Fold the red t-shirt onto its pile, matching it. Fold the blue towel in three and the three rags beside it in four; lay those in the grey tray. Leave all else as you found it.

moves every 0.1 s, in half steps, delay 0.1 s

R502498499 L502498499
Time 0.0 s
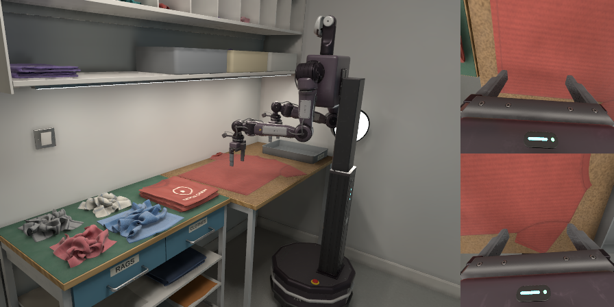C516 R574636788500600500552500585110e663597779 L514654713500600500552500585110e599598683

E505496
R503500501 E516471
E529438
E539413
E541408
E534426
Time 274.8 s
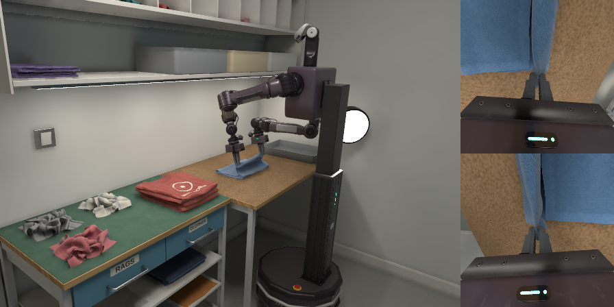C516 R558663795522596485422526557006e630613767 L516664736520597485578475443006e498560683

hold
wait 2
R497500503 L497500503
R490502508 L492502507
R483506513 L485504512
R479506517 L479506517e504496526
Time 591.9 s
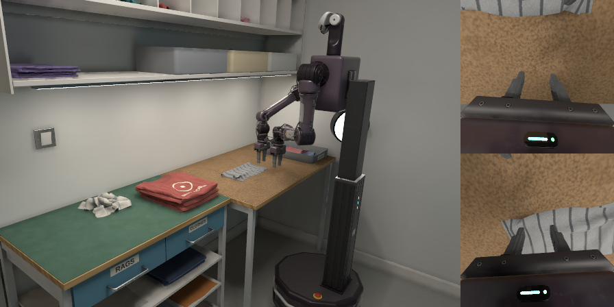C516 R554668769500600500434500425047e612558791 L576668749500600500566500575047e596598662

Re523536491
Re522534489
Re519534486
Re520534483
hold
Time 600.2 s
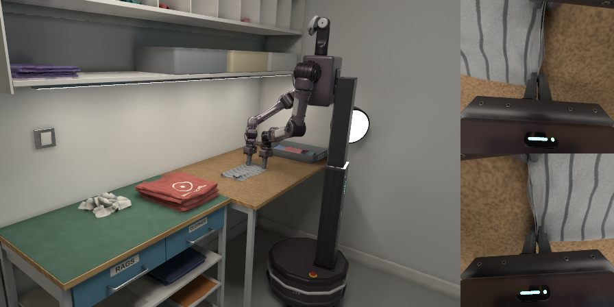C516 R536683796496600493448492415004e599575824 L560683782495600493552508585003e592598705

R497480495 L498486483496498500500
R497464495496500502500 L500468487495500503500
R497452495495504504500 L497454488495504503500
R493446495495510504500 L489448485495510503500
R488446494495514503500 L481448483493514503500
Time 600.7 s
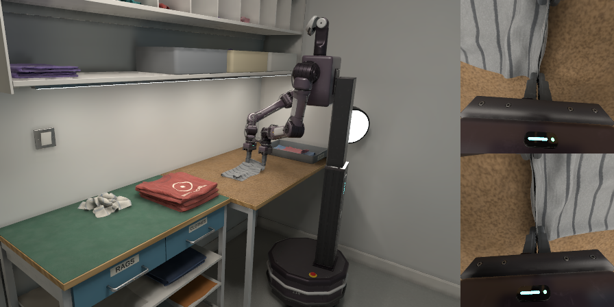C516 R534675795493599490446488417003e601574829 L559676778494599490553512584003e591598701

R486446493493514503500 L478448482493514503500
R488450497494516505500 L476450483494516505500
R491456500493520508500 L478456486493520508500
R495462504493520508500 L480462492491522509500
R499466507491520509500 L480466494491522509500
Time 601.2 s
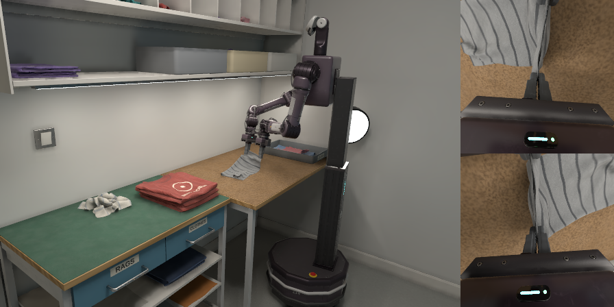C516 R531662795486598485434480427003e605573836 L552662774486598485565520573003e584597696

R498466510492522511500 L480466494492522511500
R497466508492524511500 L480466494494522510500
R497468508494522510500 L478468495493522508500
R497466508494522510500 L478468495491522509500
R497468508491522509500 L480466496492522511500
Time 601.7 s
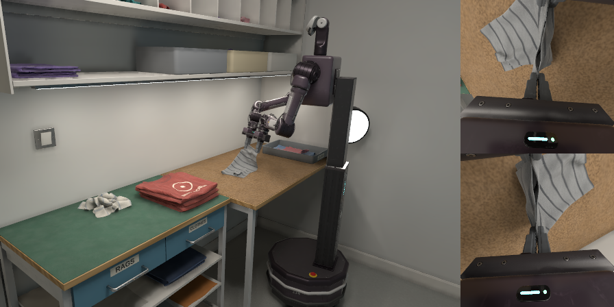C516 R530652797473595483423468444003e613573843 L546653773474595482577532555003e576595694

R495466509492522511500 L480466496492522511500
R498466510492522511500 L479468497494522510500
R497468508494522510500 L479468497494522510500
R497468508494522512500 L479466497494522512500
R499468507495522513500 L479468499495522513500
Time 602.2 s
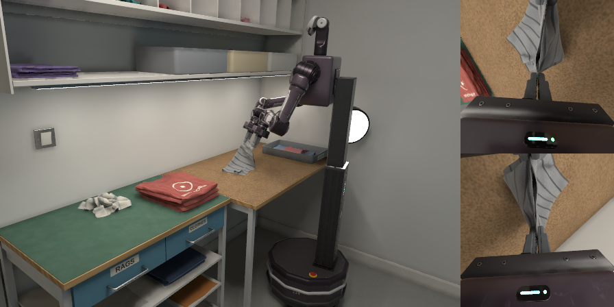C516 R528643800461590483417457464003e622574848 L540644773461590482583543536003e568592692

R501468506498522514500 L480470501498520514500
R503470505498522514500 L479470503498520514500
R501470506498520514500 L479470503498522514500
R501470506498520514500 L480470505498522514500
R501470506498522514500 L479470503498520514500
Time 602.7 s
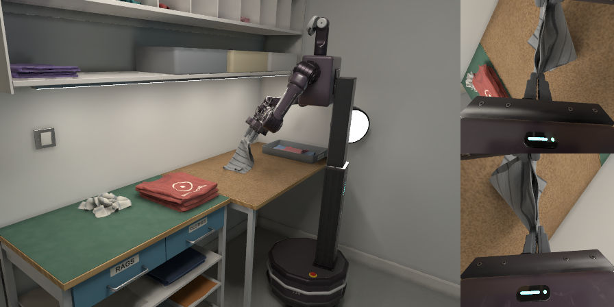C516 R528635803446584490418446482003e631574851 L534636774446584490582555518003e559588690

R501470506499522516500 L481470502497520512500
R501468506499520516500 L482468504497522512500
R503468505498520514500 L481468502498522514500
R503470505497520512500 L481470502498520514500
R501476506499518512500 L484474503497518512500
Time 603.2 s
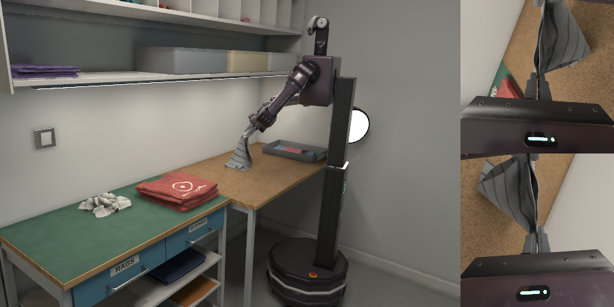C516 R528627805435576501424435500003e637573853 L528627775435576500576565500003e549581687

R500480504499514512500 L488478503498514510500
R501484502499510507500 L492486502499510507500
R504488503500508504500 L496490500500506504500
hold
R502498499
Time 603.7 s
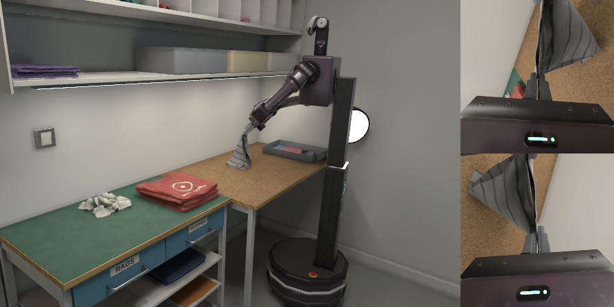C516 R528622806430571508429430508003e640573854 L525623776430571506570570492003e544575686

hold
hold
hold
hold
R501500497
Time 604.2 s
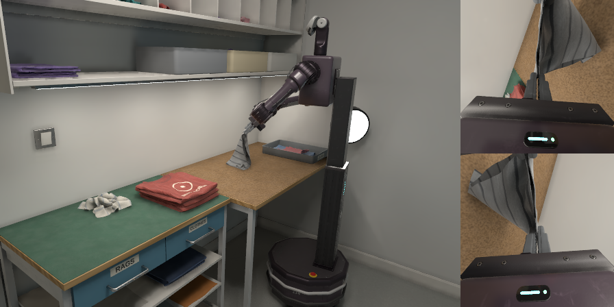C516 R528622806430571508430429508003e640573854 L525623776430571506571570492003e544575686

hold
hold
hold
hold
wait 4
B499501499
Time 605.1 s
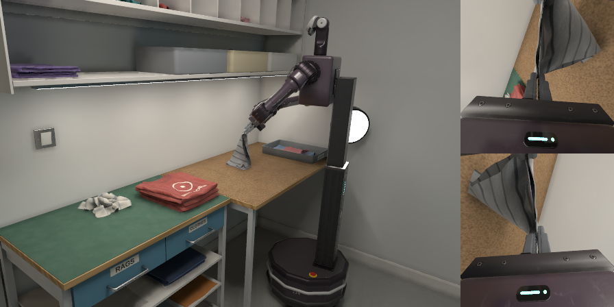C516 R528623806430571508430429508003e639573854 L525623776430571506571570492003e544575686

B495507496
B489517491
B481529484
B474539479
B470546476
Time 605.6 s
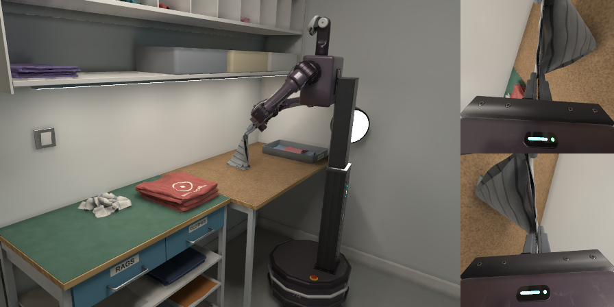C516 R532623800430571510430430511003e644573846 L528623771430571508570570489003e543575680

B468550474
B467551473
R499502505 B469549474
B473543476
B477536480
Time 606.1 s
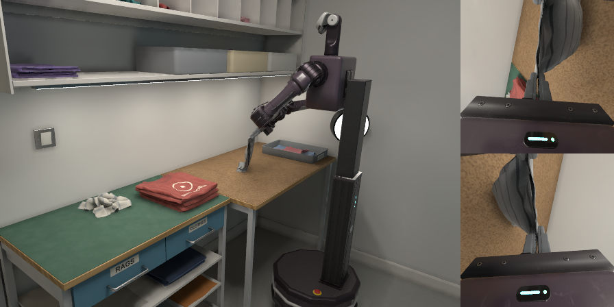C516 R541622776431571517431429517003e657573812 L534623748431571516569571483003e541575658

B483526486
B490515492
hold
hold
hold
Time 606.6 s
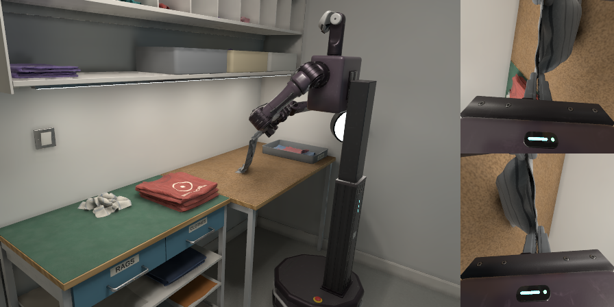C516 R544622768432571520432429520003e662573797 L536623740432571519568570480003e539575648

hold
hold
hold
hold
hold
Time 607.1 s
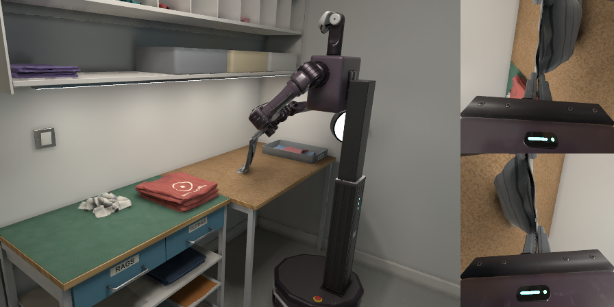C516 R544622769432571520432429520003e662573797 L536623740432571518568571480003e539575648

hold
hold
hold
hold
R503494498501502502500 L499494498501502502500
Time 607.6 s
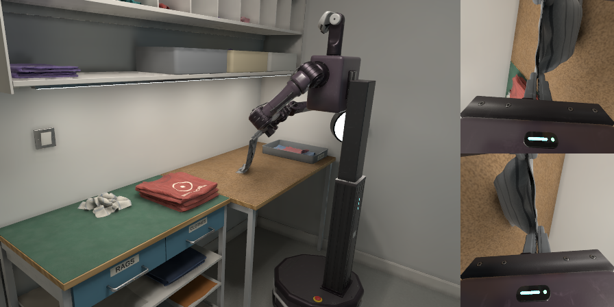C516 R544622769432571519432429520003e662573797 L536623741432571518568570480003e539575648

R503490500502506503500 L497488502502506503500
R502484503503508508500 L493482507503508508500
R501480504504510509500 L493480510504510509500
R502476506504512509500 L492474513504514509500
R503472505503514510500 L491472511504514509500
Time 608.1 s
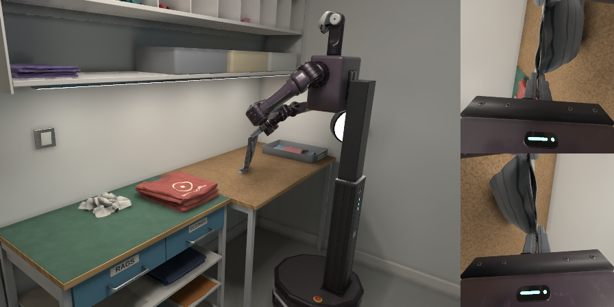C516 R544619770430567526437425523003e662571798 L534619743430566525562575477003e535571649

R503472505504514512500 L489472513505514511500
R503474505505514511500 L490472514505516511500
R503474505505514511500 L489472513504516509500
R502472503505516511500 L491472511504514509500
R504472499507516510500 L493472507505514511500
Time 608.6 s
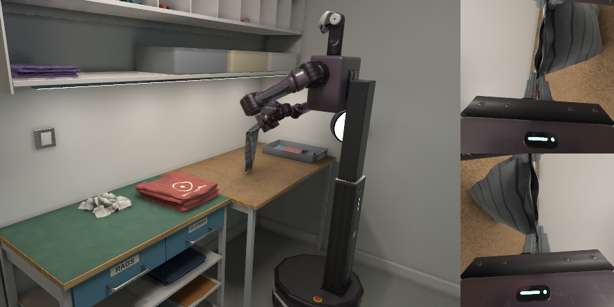C516 R545612772428558538449419527003e657567801 L531612747428558538551581473003e527560651

R508474494506516508500 L495474503506516508500
R507478493503516508500 L496478501505514507500
R507482495505514507500 L497482500505512507500
R508486497503510505500 L497486500503508505500
R508490497502506503500 L500490500500506503500
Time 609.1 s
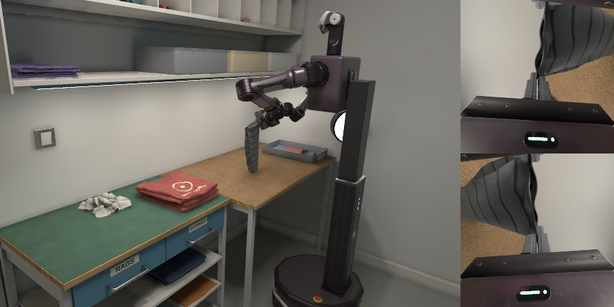C516 R546606772430551550458414529003e637557804 L530606748430551550542586471003e521543654

L502494499
R505496497 L502496499501500502500
hold
hold
hold
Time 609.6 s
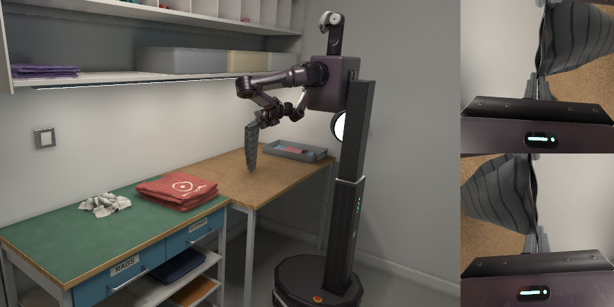C516 R546605772430550551459414530003e631552804 L529605748430550551540587471003e520540654

hold
R504498495
R505498494
hold
hold
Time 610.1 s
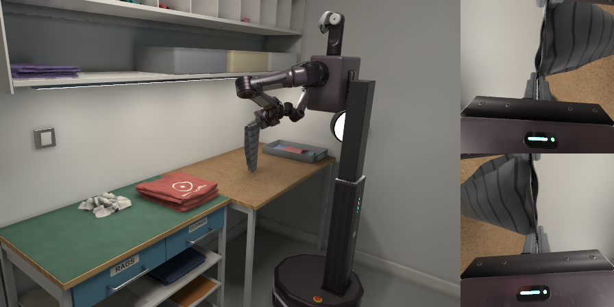C516 R546605771430550551459414530003e631552804 L529605748430550551540587471003e520540654

hold
hold
hold
hold
hold
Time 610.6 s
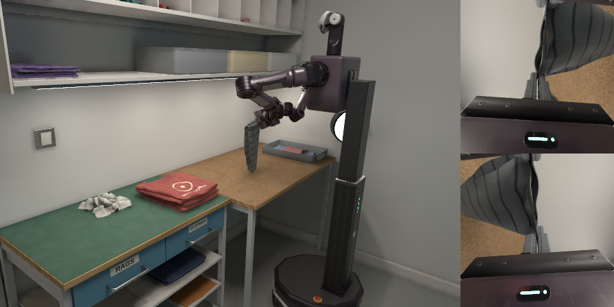C516 R546605771430550551459414530003e630551804 L529605748430550551540587471003e520540654

hold
R505498494 L503500498
R510500490 L508500494
R515502487 L515500490
R523502481 L523502484
R529504475e449444490 L528504480
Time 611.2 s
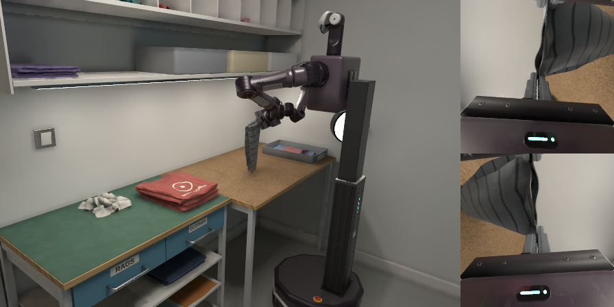C516 R548606770430550551459414530003e627548804 L531605747430550551540587470003e520540655

R532504472e450440484 L533506477
R536506472e455452478 L536508474
R539512472e474468484 L536512474
R535518477e496486498 L533518477
R524520485e509504506 L522520487
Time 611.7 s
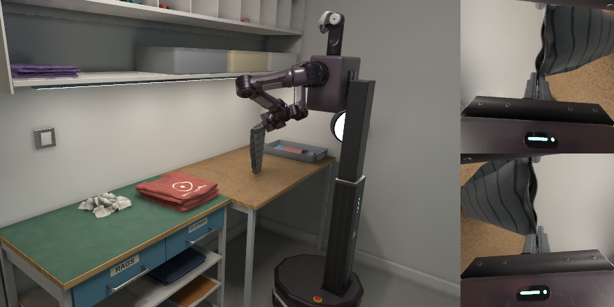C516 R556608764430550551459413529003e611532798 L539608741430550551540587471003e520539658

R513522493e514516510 L508520497
R495522506e528530519 L491520509
R477520516 L477522516
R471518521 L471518521499500498500
R471516521497500500500 L469516522
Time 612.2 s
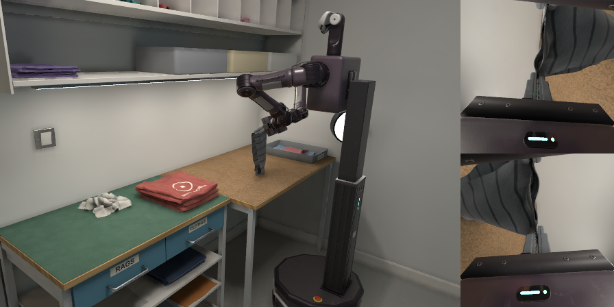C516 R556614764431550551459414530003e615536800 L539614741430550551540587471003e521538663

R471514521496500498500 L469514522498500497500
R470510524498500497500 L472510523
R470510524 L471512521498500497500
R469512522499498498500 L469512522498502497500
R468512520498498497500 L466512522497502495500
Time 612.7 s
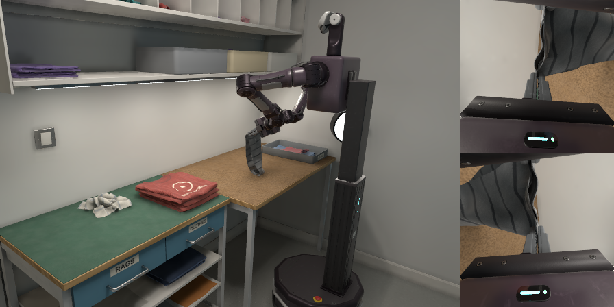C516 R547618770432553551457415531003e630550805 L530618748431553550543585469003e521539663

R470512524497500495500 L467510523497500495500
R472514523495500496500 L471514521497500495500
R472516520495500496500 L472518520498500497500
R474518519497500495500 L472518520497500495500e503502515
R474522519497500495500 L472520520495500493500e505506514
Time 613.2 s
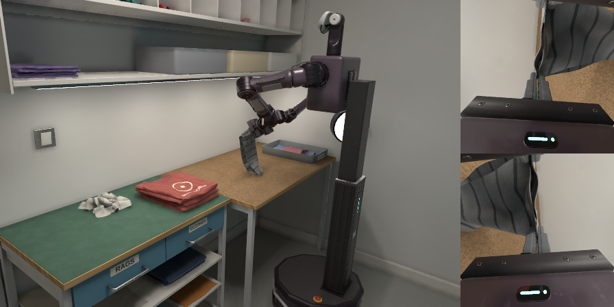C516 R538622777434558548454418534003e641562802 L521622754434557548546582466003e521541662

R473522517497500495500 L472522520497500495500e505512511
R473522517497500495500 L474524519497500495500e505514511
R473522517495500493500 L474522519495500493500e506510515
R474522519494500495500 L473522517495500493500
R476526517495500496500 L476524517497500495500
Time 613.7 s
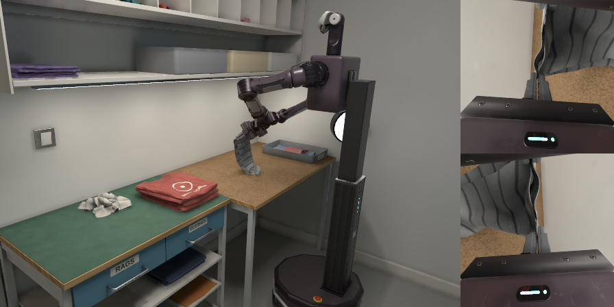C516 R530629783438563546449422537003e642569797 L513629760437563546551578463003e522544666

R478528518497500495500 L477526516497502495500
R477526516497500495500 L477528516497502495500
R479528515495500493500 L477528516495500493500
R478530513495500493500 L479530515495500493500
R478530513497500495500 L479530515497500495500
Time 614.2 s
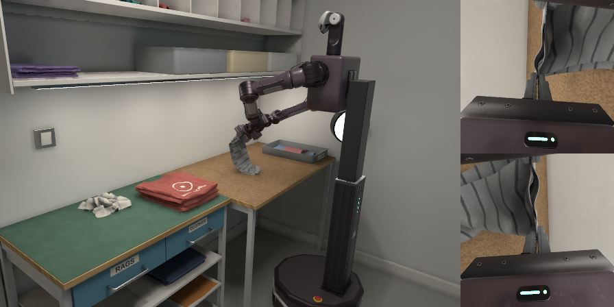C516 R523637788441568544445427540003e638573793 L506637766441568543555573460003e525547670

R479528515497500495500 L479528515497500495500
R478528518497500495500 L479528515495500493500
R479530515497500495500 L479530512495500493500
R480530514497500495500 L480532514497500495500
R482532513495500493500 L482532513497500495500
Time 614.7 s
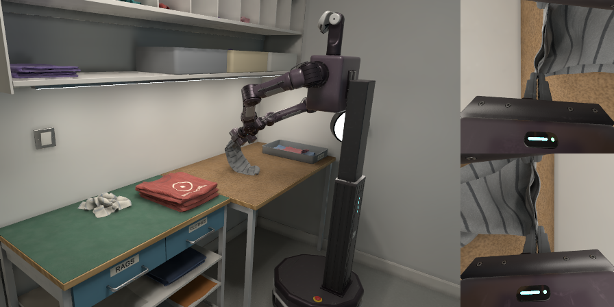C516 R516646793445573541442431543003e631575787 L499646770445573540559569457003e529551676

R482532513495500493500 L482532513497500495500
R480532514497500495500 L482532513497500495500
R482532513497500495500 L482532513497500495500
R485526510497500495500 L484526509497500495500
R489520508498500497500 L487522507498500497500
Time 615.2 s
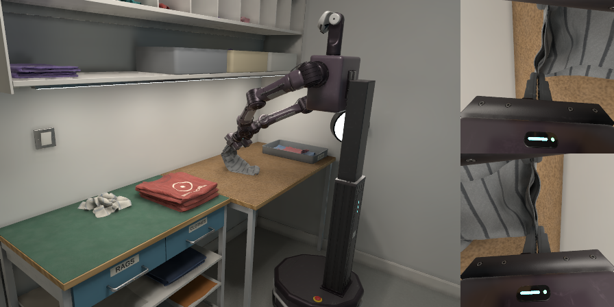C516 R510656797449577538438436546003e621575780 L493656775448577538562564455003e536557685

R493514507499500498500 L492516506498500497500
R498508504499500498500 L497508502
R501502502 L499500498
hold
hold
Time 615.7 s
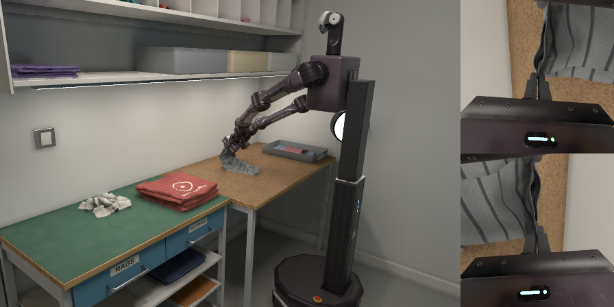C516 R508660799451579537436439547003e615573775 L490660777450579536563562453003e542560690

hold
hold
hold
R503496500 L504494495
hold
hold
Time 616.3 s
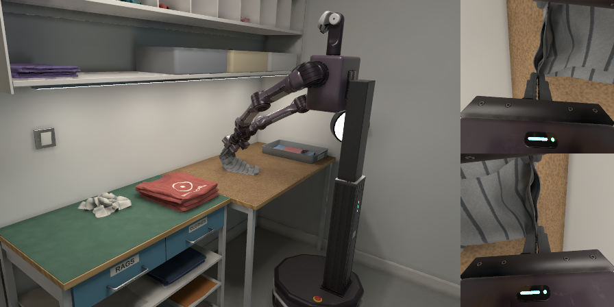C516 R508660800451579537436439547003e615573775 L491660776450579536563562453003e542560690

hold
hold
B505500500
B514500500
B524500500
B531500500
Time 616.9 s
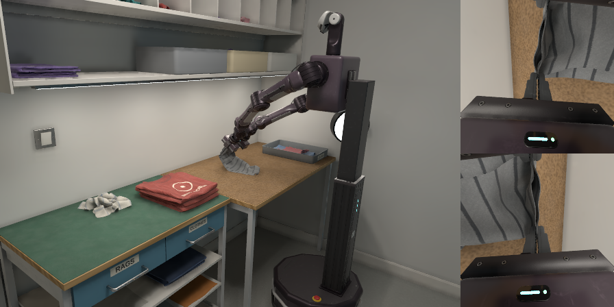C516 R506659800450579537437438546003e613573776 L489659777450578537563562454003e539560692

B536500500
B537500500
B535500500
B531500500
B524500500
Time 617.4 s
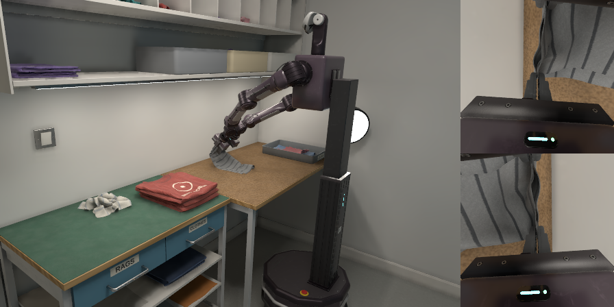C516 R490661813451579536436439547003e597573787 L473660789450579536564561453003e524560703

B515500500
B506500500
hold
hold
hold
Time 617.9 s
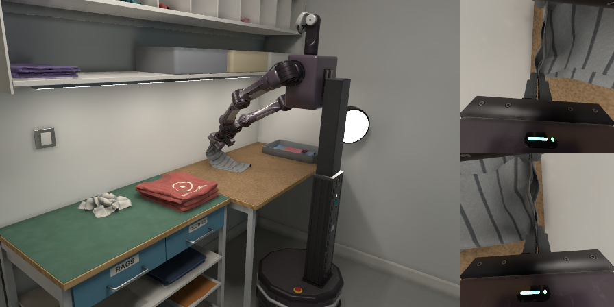C516 R484660817451579537436439547003e592573793 L467660794450579537563562453003e517560706

hold
hold
R500498500
hold
hold
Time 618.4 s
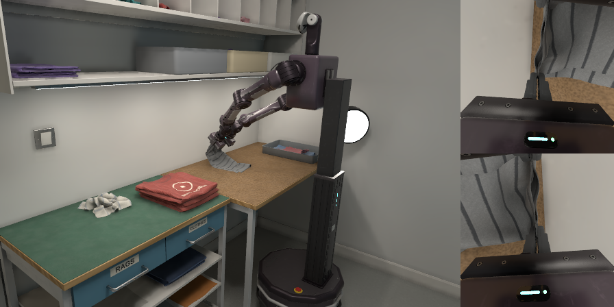C516 R484660817451579537436439547003e591573792 L467660793450579536563562453003e518560707

hold
R511496495499500498500 L510496493499500498500
R516498491497500495500 L517498490497500495500
R525500487495498493500 L524500485495498493500
R533500484494498492500 L530500481494498492500
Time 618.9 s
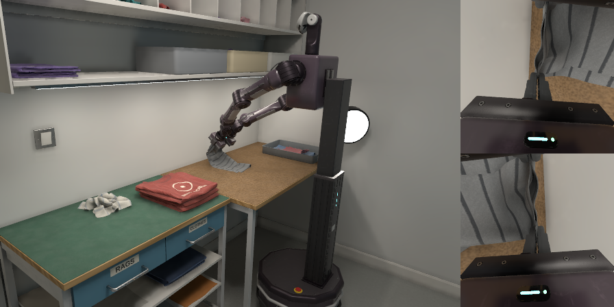C516 R486660816452580536435440547003e593573793 L469660793452580536564560453003e517560706

R537502483492500489500 L538502478492500489500
R539502479491498487500 L541502478491498487500
R540504477491498487500 L540504477491498487500
R539506479491498487500 L541506475490498485500
R538510478490496485500 L540510474488496484500
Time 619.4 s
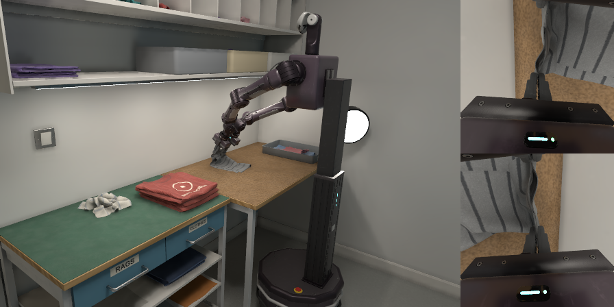C516 R495661811460587529429451550003e599576797 L478661787459587529571550450003e514559703

R539510479488496484500 L539510475488496484500
R537508479488498484500 L541510475490498485500
R538510478490498483500 L541510475491498484500
R538512478491498484500 L541510475490498483500
R538510478490498485500 L540510477488496484500
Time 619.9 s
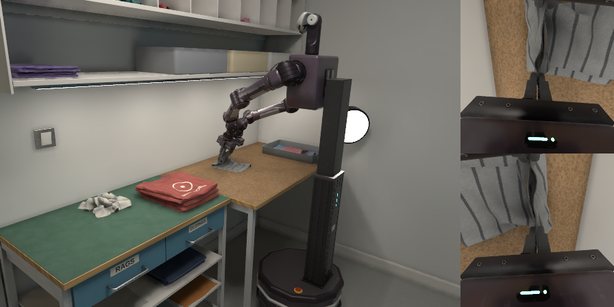C516 R505664805473594518421467552003e601577796 L489664781472594519578534448003e515560702

R538510478488498484500 L540510477490496485500
R539512479490496483500 L540512477491498484500
R538512478490496483500 L540512477490498483500e514500517
R537512479491498484500 L540512477490498483500
R533510481492498486500 L534508478491498487500
